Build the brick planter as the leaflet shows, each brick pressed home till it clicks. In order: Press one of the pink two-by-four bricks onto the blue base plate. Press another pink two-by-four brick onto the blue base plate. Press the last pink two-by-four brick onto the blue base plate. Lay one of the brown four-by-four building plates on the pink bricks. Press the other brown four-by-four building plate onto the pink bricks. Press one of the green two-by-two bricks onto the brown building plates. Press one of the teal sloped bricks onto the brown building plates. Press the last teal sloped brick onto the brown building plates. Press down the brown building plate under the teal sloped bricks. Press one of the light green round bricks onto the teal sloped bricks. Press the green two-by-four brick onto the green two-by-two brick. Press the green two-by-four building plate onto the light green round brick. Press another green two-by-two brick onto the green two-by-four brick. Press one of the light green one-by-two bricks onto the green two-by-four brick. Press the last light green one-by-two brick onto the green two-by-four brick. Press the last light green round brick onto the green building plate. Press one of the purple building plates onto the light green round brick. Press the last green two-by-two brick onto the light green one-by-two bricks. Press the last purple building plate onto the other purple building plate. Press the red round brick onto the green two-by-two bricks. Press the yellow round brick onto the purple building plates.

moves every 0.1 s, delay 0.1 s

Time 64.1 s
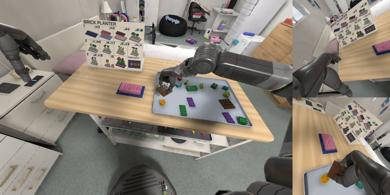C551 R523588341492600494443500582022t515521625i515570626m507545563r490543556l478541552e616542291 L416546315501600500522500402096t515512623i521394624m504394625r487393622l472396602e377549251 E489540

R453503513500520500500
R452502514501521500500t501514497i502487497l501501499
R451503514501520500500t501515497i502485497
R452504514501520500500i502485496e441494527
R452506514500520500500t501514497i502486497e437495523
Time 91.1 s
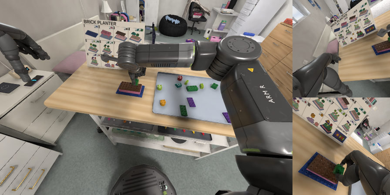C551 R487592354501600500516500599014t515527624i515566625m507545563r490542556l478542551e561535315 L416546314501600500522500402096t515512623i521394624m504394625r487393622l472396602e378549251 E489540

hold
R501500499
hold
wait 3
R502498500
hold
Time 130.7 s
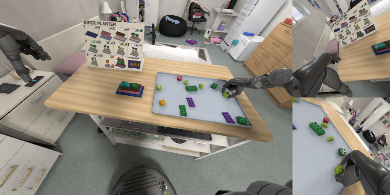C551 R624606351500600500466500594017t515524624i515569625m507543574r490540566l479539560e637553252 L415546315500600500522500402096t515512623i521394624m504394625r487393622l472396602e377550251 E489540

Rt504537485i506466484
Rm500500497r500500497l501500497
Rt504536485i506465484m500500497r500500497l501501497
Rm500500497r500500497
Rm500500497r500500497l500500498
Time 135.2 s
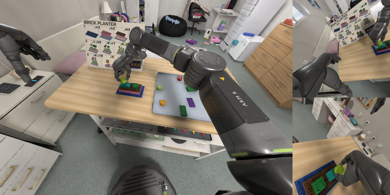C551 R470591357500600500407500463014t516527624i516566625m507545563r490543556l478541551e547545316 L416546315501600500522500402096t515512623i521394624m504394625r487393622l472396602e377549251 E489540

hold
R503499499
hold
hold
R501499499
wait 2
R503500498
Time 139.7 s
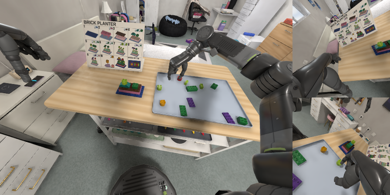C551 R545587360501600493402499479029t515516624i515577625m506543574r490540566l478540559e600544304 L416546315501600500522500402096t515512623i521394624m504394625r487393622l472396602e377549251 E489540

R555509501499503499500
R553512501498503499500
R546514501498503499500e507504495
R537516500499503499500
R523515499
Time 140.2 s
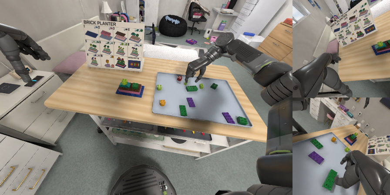C551 R570593361501599490401499484029t515516624i515577625m506543574r490540566l478540559e608547299 L416546315501600500522500402096t515512623i521394624m504394625r487393622l472396602e377549251 E489540

R513513499500501499500
R505507499
hold
hold
R499499499
hold
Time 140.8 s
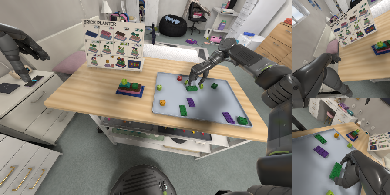C551 R576598361502599490401500485029t515516624i515577625m506543574r490540566l478540559e609549298 L416546315501600500522500402096t515512623i521394624m504394625r487393622l472396602e377549251 E489540

hold
hold
R498499499
hold
R498498499
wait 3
R499502498
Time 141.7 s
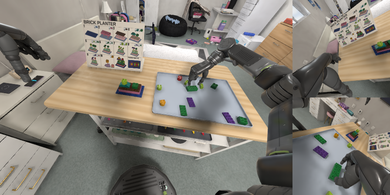C551 R575598361502599490401500485029t515516624i515577625m506543574r490540566l478540559e609549298 L416546315501600500522500402096t515512623i521394624m504394625r487393622l472396602e377549251 E489540

R498505497500501501500
R499507497
R500506498
R500505499
R499504499
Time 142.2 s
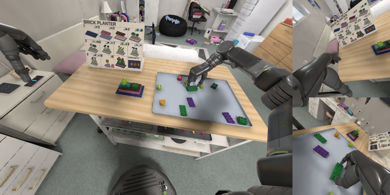C551 R575601361501599490401499486029t515516624i515577625m506543574r490540566l478540559e610550298 L416546315501600500522500402096t515512623i521394624m504394625r487393622l472396602e377549251 E489540

R499502499
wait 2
Rt500505500i500496500
hold
Ri500496500
Rt500504500i500501500
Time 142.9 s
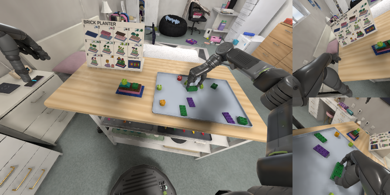C551 R575602361501599490401499486026t515518624i515575625m506543574r490540566l478540559e610551298 L416546315501600500522500402096t515512623i521394624m504394625r487393622l472396602e377549251 E489540

Rt500504500
Rt500504500
Rt500505500
hold
Rt500505500
Rt500505500
Rt500505500i499500500
Rt500506500
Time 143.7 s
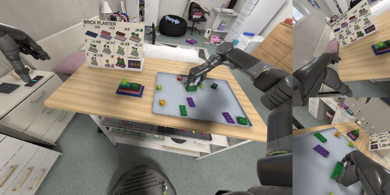C551 R575602361501599490401499486023t515522625i515577625m506543574r490540566l478540559e610551298 L416546315501600500522500402096t515512623i521394624m504394625r487393622l472396602e377549251 E489540

Rt500506499
Rt500506499
Rt500507499i501499500
Rt500505500
R500500499
Rt500505500i500499500
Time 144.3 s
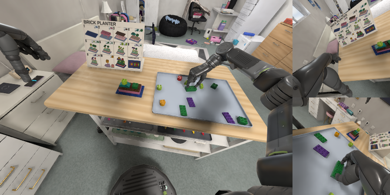C551 R575602361501599490401499486019t515527625i515579625m506543574r490540566l478540559e610551298 L416546315501600500522500402096t515512623i521394624m504394625r487393622l472396602e377549251 E489540

Rt500506499
hold
Rt500507499i500499500
Ri500499500
Ri500499500
Rt499506499i500499500
Rt499506499i500499500
Ri500499500
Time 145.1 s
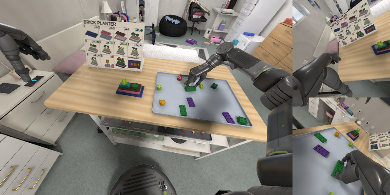C551 R575602361501599490401499486017t515531625i515582626m506543574r490540566l478540559e610551298 L416546315501600500522500402096t515512623i521394624m504394625r487393622l472396602e377549251 E489540

Rt500506499i501500500
hold
Rt500506499i501500500
Rt500501499
Rt500505498i500494500m500500499r500500499
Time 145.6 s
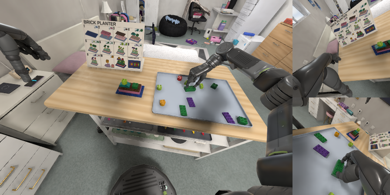C551 R575602361501599490401499486015t515534625i515584626m506543574r490540566l478540559e610551298 L416546315501600500522500402096t515512623i521394624m504394625r487393622l472396602e377549251 E489540

Rt501510496i500489499m500500497r500500497l501500498
Rt501513496i500485499
Ri501486499m500500497r500500497l501501497
Rm500500497r500500497
Rm500500497l500500498
Rm500500497r500500497l500500498
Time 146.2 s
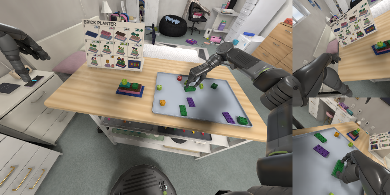C551 R575602361501599490401499486014t515534624i515583625m506543570r490540562l479540556e610551298 L416546315501600500522500402096t515512623i521394624m504394625r487393622l472396602e377549251 E489540

hold
Rm500500497r500500497l500501498
hold
R500499499m500500497r500501498l500501498
R500498499
R500495499m500501498r499501498l500501498
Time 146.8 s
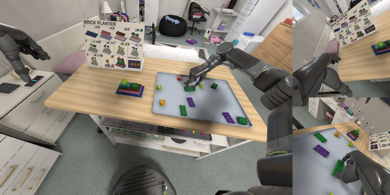C551 R575602361501599490401499486014t515534624i515583625m506543565r490541558l478541553e610551298 L416546315501600500522500402096t515512623i521394624m504394625r487393622l472396602e377549251 E489540

R499492499
R494488498
R487486498500501500500m500501499r500502499
R474484498500503499500
R462483497500504500500e496491504
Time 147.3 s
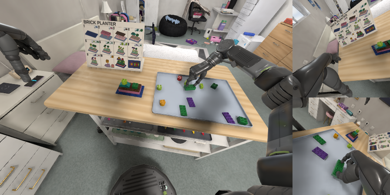C551 R572598361501599490401499487015t515534624i515583626m506545563r490542556l478542551e610550297 L416546315500600500522500402096t515512623i521394624m504394625r487393622l472396602e377549251 E489540

R452484496500505500500e495491503
R449485496500505500500e492492506
R447487496500505500500e488494510
R446488496500505500500e487494509
R445489496500505501500e484494511
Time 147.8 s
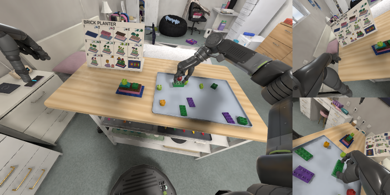C551 R550591359501599489400500494015t515534624i515583626m506545563r490543556l478542551e607546300 L416546315501600500522500402096t515512623i521394624m504394625r487393622l472396602e377549251 E489540

R446490496500505501500e482494512
R447490496501506500500
R446491496501506500500
R446492495501505501500
R445493495500505501500e472492514
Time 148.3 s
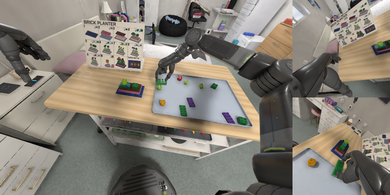C551 R524587357500599489400500504015t515534624i515583626m506545563r490543556l478542551e598543305 L416546315501600500522500402096t515512623i521394624m504394625r487393622l472396602e377549251 E489540

R446495495500505500500e469491514
R447496496500505500500e467491513
R453499496500505500500
R461500496501504501500
R473503496501503501500
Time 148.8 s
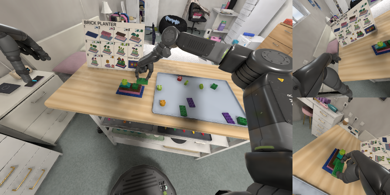C550 R497586355499599489401500512015t515534624i515583626m506545563r490543556l478542551e583539312 L416546315501600500522500402096t515512623i521394624m504394625r487393622l472396602e377550251 E489540

R484505497
R494504499500501500500
hold
R501499499
hold
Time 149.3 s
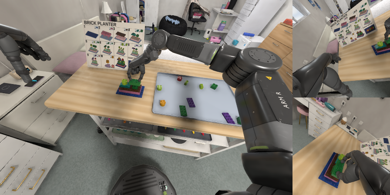C550 R489588354498599489401500515015t515534624i515583626m506545563r490543556l478542551e578540313 L416546315501600500522500402096t515512623i521394624m504394625r487393622l472396602e377550251 E489540

R501499499
hold
hold
R502499500
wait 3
R500500499
R500501499
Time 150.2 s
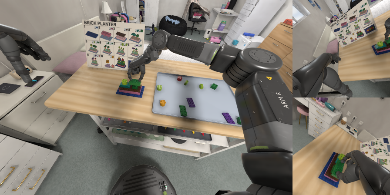C550 R490588354498599489401500515015t515534624i515583626m506545563r490543556l478542551e578540313 L416546315501600500522500402096t515512623i521394624m504394625r487393622l472396602e377550251 E489540

hold
R501501499
R501502499
R501504499
R501506499
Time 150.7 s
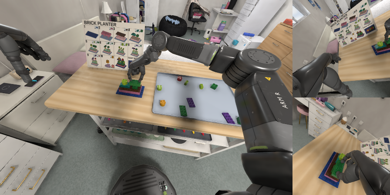C550 R489589354498599489401500515015t515534624i515583626m506545563r490543556l478542551e578541313 L416546315501600500522500402096t515512623i521394624m504394625r487393622l472396602e377550251 E489540

R500507499500500499500
R500509499
R500512499500500498500
R501511499
hold
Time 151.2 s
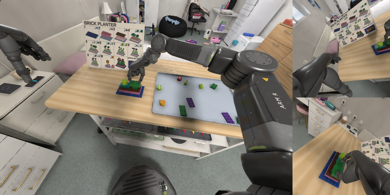C550 R489591355499600490401500515015t515534624i515583625m506545563r490543556l478542551e577542314 L415546315501600500522500402096t515512623i521394624m504394625r487393622l472396602e377550251 E489540

hold
R501504499499500500500t501510497i501488499m500500501r500500501e500499500
R501499499499500501500t500499499i500490499m500499505r500500503l501498503
R501497499t500487500i500493500m500500506r500498507l501498506
R502495498t500483500i500495500m500498508r500497508l501498507
R502491498t500484500i500497500m500499508r500498506l500499505
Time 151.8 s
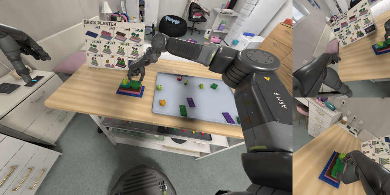C551 R489590354498599489401500515017t515530624i515580625m506544567r490542559l479540554e578541313 L416546315501600500522500402096t515512623i521394624m504394625r487393622l472396602e377550251 E489540

R502487498501499500500t500490500m500499505r500499503l500499503
R506486496500494500500t500497500m500500503r500500502
R513488492500489500500
R521492488500484500500t500501500
R526495485500481500500t500501500
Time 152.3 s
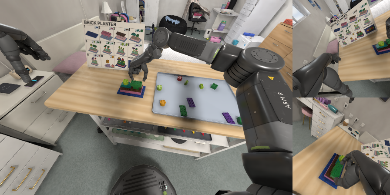C551 R492585353499599489400500508030t515515624i515577625m506543574r490540566l479539559e579540313 L416546315501600500522500402096t515512623i521394624m504394625r487393622l472396602e377549251 E489540

R528498483500480500500e512504497
R529500483500479500500e513505496
R529501484499479500500e511504496
R529501484499479500500
R528502483499479500500
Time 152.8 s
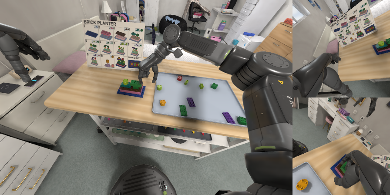C551 R505584345502600490403500474029t515516624i515577625m506543574r490540566l479539559e586542311 L416546314501600500522500402096t515512623i521394624m504394625r487393622l472396602e377549251 E489540

R528503483500480500500
R528503483500479499500
R528504484500479499500
R528505483499479499500
R528505483499480500500e510502495
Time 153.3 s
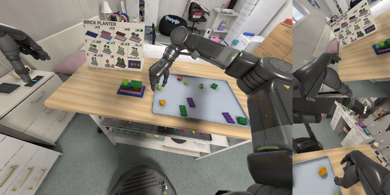C551 R519586338506600492419500442029t515516624i515577625m506543574r490540566l479539559e592545309 L416546315501600500522500402096t515512623i521394624m504394625r487393622l472396602e377549251 E489540

R528504484500480500500
R528504484500479500500
R527506483500479499500
R527507483500480499500
R527507484500480499500
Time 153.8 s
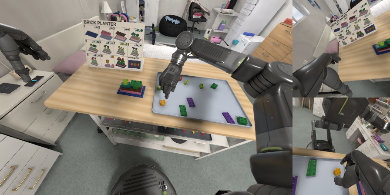C551 R533589330508600494444500417029t515516624i515577625m506543574r490540566l479539559e597546306 L416546315501600500522500402096t515512623i521394624m504394625r487393622l472396602e377549251 E489540

R528507484499479500500e511501493
R527508484499479500500
R526509484500480500500
R522510486500482499500
R518509489500485499500e508499494
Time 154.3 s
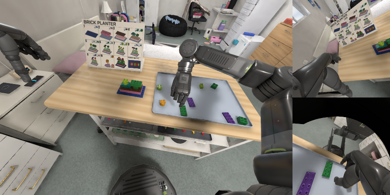C551 R547594323510600497477500403029t515516624i515577625m506543574r490540566l479539559e604547302 L416546315501600500522500402096t515512623i521394624m504394625r487393622l472396602e377549251 E489540

R512508492500489499500e505495496
R507507495500492500500e502495498
R503505497e500499500
R501501499e500499500
hold
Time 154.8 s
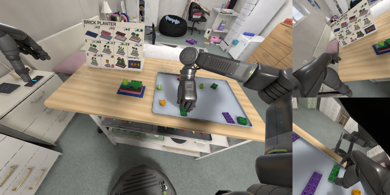C551 R552598320510599499494500400029t515516624i515577625m506543574r490540566l479539559e606547301 L416546315501600500522500402096t515512623i521394624m504394625r487393622l472396602e377549251 E489540

hold
hold
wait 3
R499499499
hold
hold
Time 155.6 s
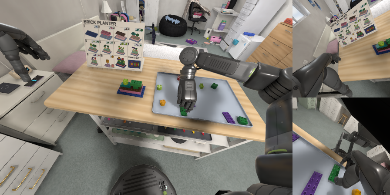C551 R552598320511599499494500400029t515516624i515577625m506543574r490540566l479539559e606546301 L416546315501600500522500402096t515512623i521394624m504394625r487393622l472396602e377549251 E489540

hold
R501505499
R502511499
R502514499
R501514499
R500511499
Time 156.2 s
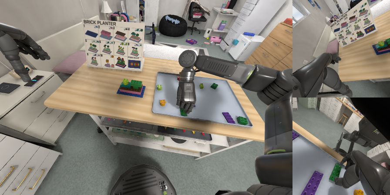C551 R553601320511599499494500400029t515516624i515577625m506543574r490540566l479539559e606548301 L416546315501600500522500402096t515512623i521394624m504394625r487393622l472396602e377549251 E489540

R500507499
R500503499
hold
hold
Rt500503500i500497500
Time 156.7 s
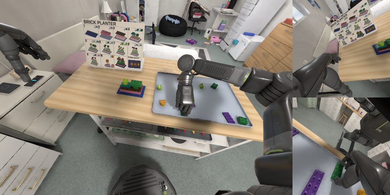C551 R553605320511599499494500400029t515516624i515577625m506543574r490540566l479539559e606550301 L416546315501600500522500402096t515512623i521394624m504394625r487393622l472396602e377549251 E489540

Rt500505500i500495500
hold
Rt500505500i500495500
Ri500495500
Rt500505500i500495500
Rt500505500i500494500
Rt500505500i500494500
Rt500506500i500498500
Rt500503499i500496499
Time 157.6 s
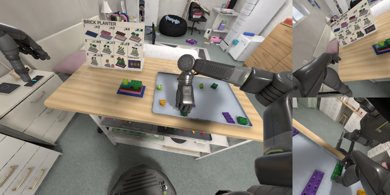C551 R553605320511599499494500400021t515521625i515572626m506543574r490540566l479539559e606550301 L416546315501600500522500402096t515512623i521394624m504394625r487393622l472396602e377549251 E489540

Rt500507498i501491498m500500499r500500499
Rt501512497i502486497m500500497r500500497l501500498
Rt501515497i502483496
Ri502484496m500500497r500500497l501500497
Rm500500497r500500497l501500497
Rm500500497
Rm500500497r500500497l500500498
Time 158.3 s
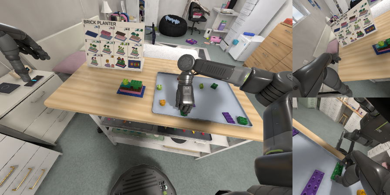C551 R553605320511599499494500400021t516521625i515571626m506543571r490540562l479539556e606549301 L416546315501600500522500402096t515512623i521394624m504394625r487393622l472396602e377549251 E489540

Rm500500497r500500497l500500498
hold
R501499500m500500497r500501498l500501498
R501497501
R501494501t500513498i501486497m500500497r500501498
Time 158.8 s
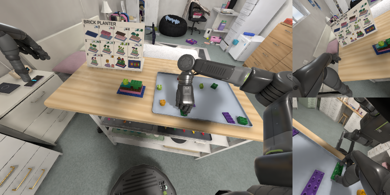C551 R553605320511599499494500400021t516521625i515571626m506543566r491540558l479539553e606549301 L416546315501600500522500402096t515512623i521394624m504394625r487393622l472396602e377549251 E489540

R500491501t500509498i501490498m500501498r499501499l500501499
R500489501t500507499i501492499m500501499r499502499
R499489502500501500500m500501501r499501501l500501500
R498490502500504500500m500500502l500500501
R495490502500509500500i501492498
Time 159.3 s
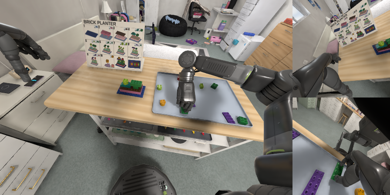C551 R553601321510599499494500400021t515521625i515570626m506544564r490542557l478541552e606548301 L416546315501600500522500402096t515512623i521394624m504394625r487393622l472396602e377549251 E489540

R491490503500514500500
R487490505500518500500e498495501
R484490507500520500500e496494502
R483490507501520500500e497495502
R483490508501521500500e497496502
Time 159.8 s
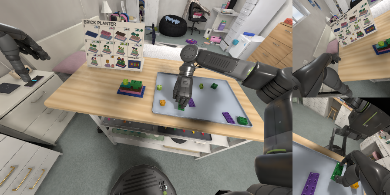C551 R548597323510599496470500405022t515521625i515570626m506544565r490542558l478541553e605547301 L416546315501600500522500402096t515512623i521394624m504394625r487393622l472396602e377549251 E489540

R483491508500521500500
R482491508500522500500
R482492507500521501500
R482492507501521501500
R483492508501521500500t500509498m500500501
